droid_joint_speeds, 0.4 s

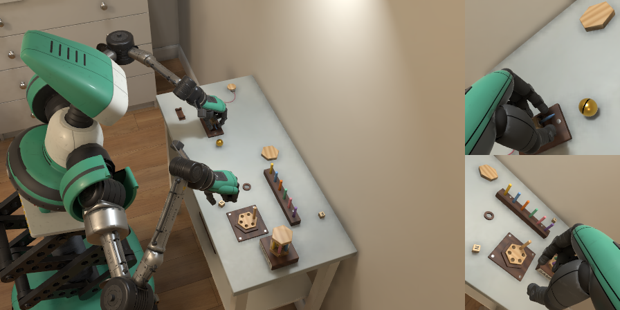R joints 149 104 -88 138 92 -93 33, 399 -342 193, 0 -1 -100, 100 0 0, 17, tips 15 25 124, 16 69 125, 6 44 74, -10 40 66, -22 39 60. L joints 107 36 -84 113 54 -84 73, 569 39 45, -1 1 -100, -100 6 1, 8, tips 15 -30 124, 15 -63 126, 7 -43 74, -10 -40 66, -22 -39 59. Torso joints 93. Base. Camera 27 -1034 1298, 32 56 -76, 89 -45 4

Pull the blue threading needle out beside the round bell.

[0.00, 0.00, 0.00, 0.00, 0.00, 0.00, 0.00, 0.83, 0.000, 0.000, 0.000, 0.000, 0.000, 0.000, 0.000, 0.000, 0.000, 0.000, 0.000, 0.000, 0.000, 0.000, 0.000, -0.01, 0.00, 0.00, 0.00, -0.01, 0.00, 0.00, 0.92, 0.000, -0.002, 0.001, 0.000, 0.005, 0.000, 0.000, 0.000, 0.000, 0.000, 0.000, 0.000, 0.000, 0.000, 0.000, 0.000, 0.000, 0.000, 0.000]
